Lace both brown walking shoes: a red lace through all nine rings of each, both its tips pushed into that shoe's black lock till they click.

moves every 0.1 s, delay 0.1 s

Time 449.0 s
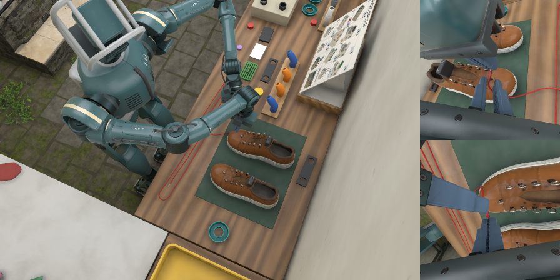C566 R522821408484598488590510458002e471759369 L525818415513560421420553528013e505759528

L501505493
L501504496
hold
hold
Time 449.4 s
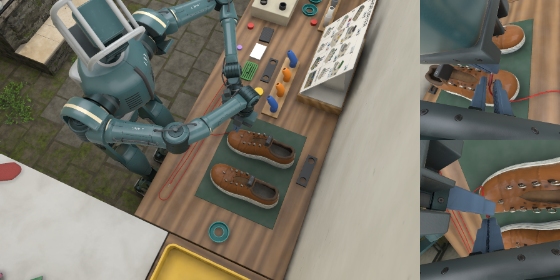C566 R522821408484598488590510458002e471759369 L525819413513560421420554527013e506760526

L500500500500500500487
hold
hold
hold
hold
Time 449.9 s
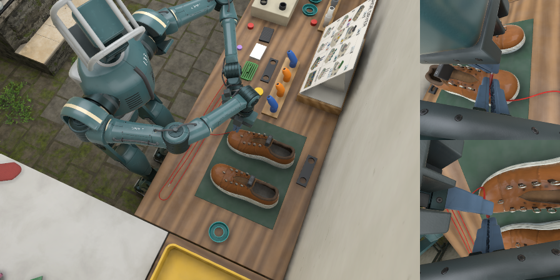C566 R522821408484598488590510458002e471759369 L525819413513560421420554527005e507760526

hold
R500500500500500500510
R500500500500500500507
hold
hold
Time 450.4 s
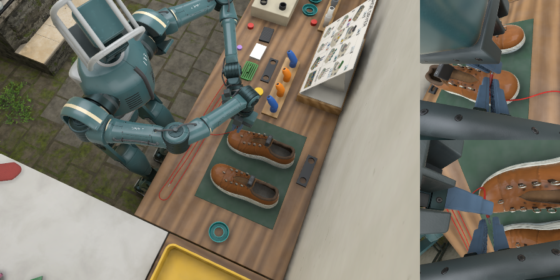C566 R522821408484598488590510458008e471759369 L525819413513560421420554527005e507760526

R500496499
R500489497
R500489495503500499500 L500501499501500502500
R502495494508501499500 L501502499504501504500
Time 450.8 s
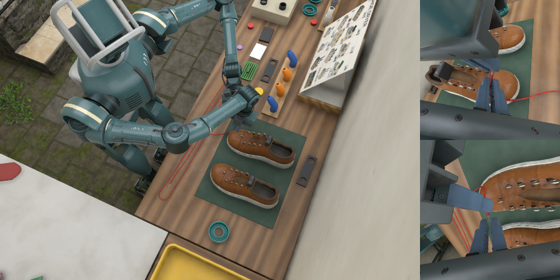C566 R522818407484598489590510458008e470757367 L525819413513560421420553527005e507760526

R504502494515502498500 L504504499507501507500e507483487
R505505494521503497500 L506506499509501510500e509484482
R506506495525504497500 L506507499511501511500e509491481
R507506496526504496500 L505507499512501512500e509497481
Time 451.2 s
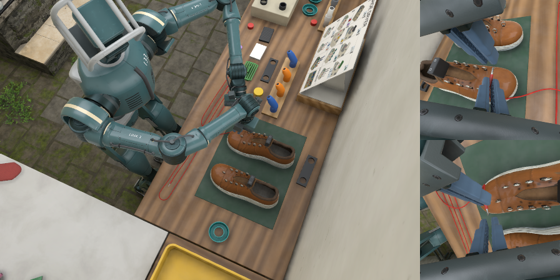C566 R523818405488598514589517458008e467763354 L527821413504569428415540534005e510754519

R507507497525504496500 L505507498511500512500
R507507497525504495500 L505507498511500511500
R506508497523504495500 L505507499511500510500
R505507498518503494500 L505506499509500507500
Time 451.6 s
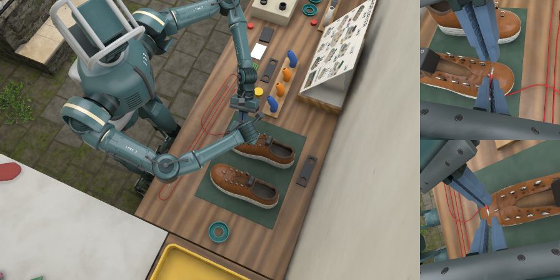C566 R526822404496587549588527461008e460774343 L529825412491580441410519539005e514754511

R503506499510503492500 L504505500505500504500
R501506500501502488500 L503504501502500502500
R499505500494501483500 L501503502
R498504500491501479500 L501503502
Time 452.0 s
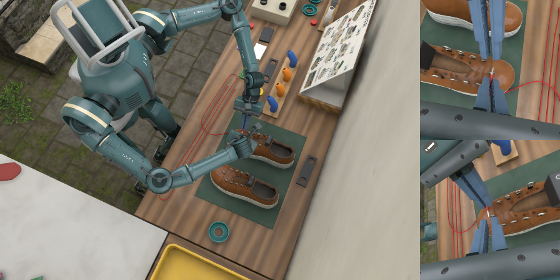C566 R527824403510581558590517461008e454778336 L531827412486583447409511541005e515755508

R498503500490501477500 L501502502
R498503500489501476500 L501501503
R498503500489500476500 L501501503
R498504500489500477500 L501502503
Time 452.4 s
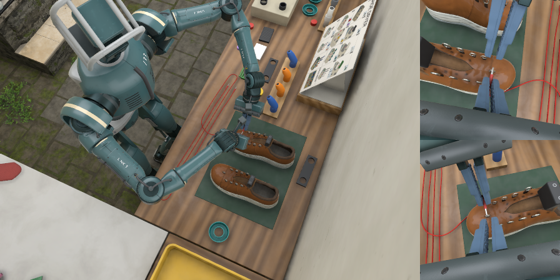C566 R526826403542579544588475461008e448776328 L531827413486583446409511541005e514756509

R498505500490500480500 L501503503
R497506501493500485500 L501504503
R497508500496500491500 L501506503
R498511500498500496500 L501510503
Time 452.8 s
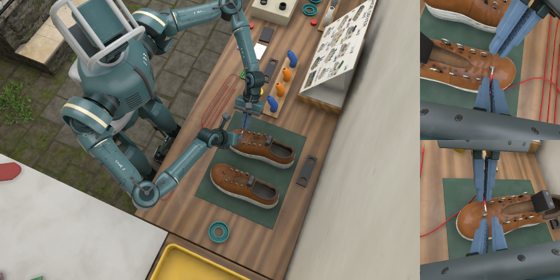C566 R525828404560572536580451465008e445780326 L531829414486583446409511540005e514757510

R499510500 L501511502
R499506501
hold
hold
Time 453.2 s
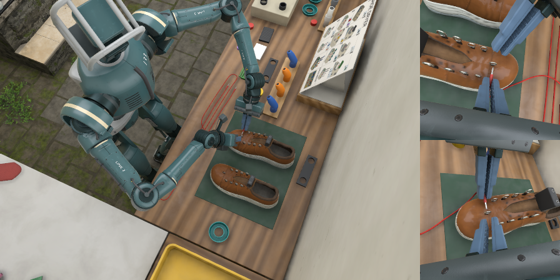C566 R524831404560571536580450465008e444782326 L532832415486583446409511540005e514758510

hold
R502501500502500507500 L500501498
R503502501505500515500 L499501497499500501500
R503502501506500516500 L498501496
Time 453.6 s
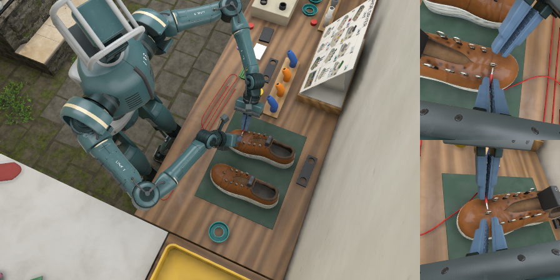C566 R525832404552576538584460463008e447779327 L531832414486583446409511540005e515758509

R502502502505500515500 L498500495
R502503502504500513500 L497500494
R502504502504500512500 L498500493
R502505503505500510500 L497500492
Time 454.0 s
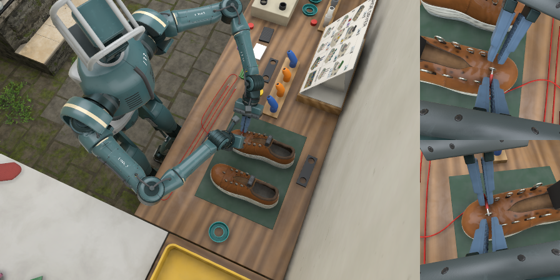C566 R526833405536583543590481461008e450778331 L530832412486583446409511540005e515759507

R502506503505500508500 L496500492
R501504501503500505500
hold
R500500500 L500500500
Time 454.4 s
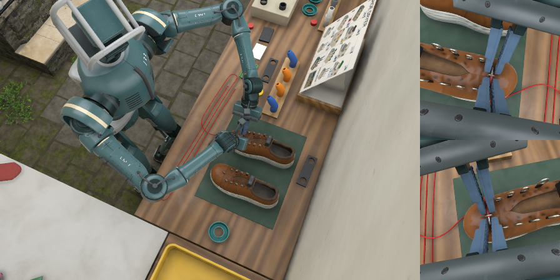C566 R526835406530583547591490461008e452780333 L529832410486583446409511540005e516758506

R500500500500500500492
hold
hold
hold
hold
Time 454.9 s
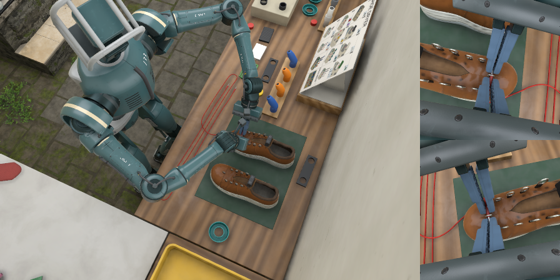C566 R526835406530583547591490461002e452780333 L529832410486583446409511540005e516758506

hold
L500500500499500500510
L500500500499500500504
R499500498 L500500500500500500500
R497500493
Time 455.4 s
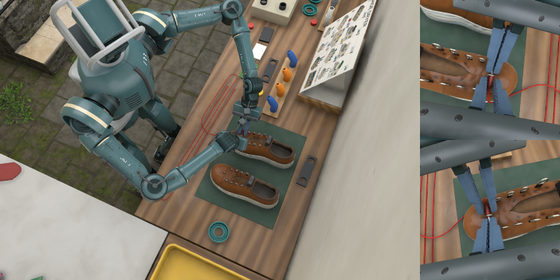C566 R526835405530583547591490461002e451780333 L529832410486582445409511540007e515759506

R495499489
R495499488
R495498489
R495498488
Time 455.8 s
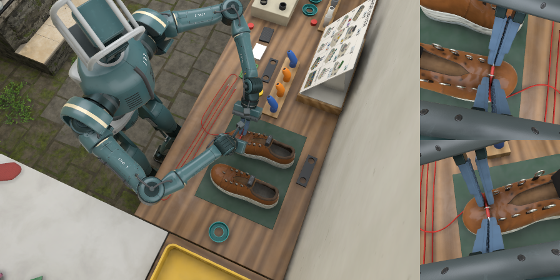C566 R524834401530583547591490461002e448779329 L529832410486582445409511540007e515759506

R494496488e493493490 L500497502
R494494489e493492490 L501493505
R494491490e493494491 L501488504
R494487490 L498483499e499489502
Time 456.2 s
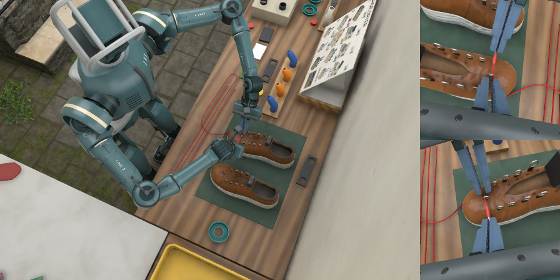C566 R522832396530583547591490460002e445777325 L530830411486583445409511540007e515757508

R496486492 L495482493500500500505e500487498
R497489496 L492484487e502490491
R499494499 L489489480e503490486
R500497500 L487491473
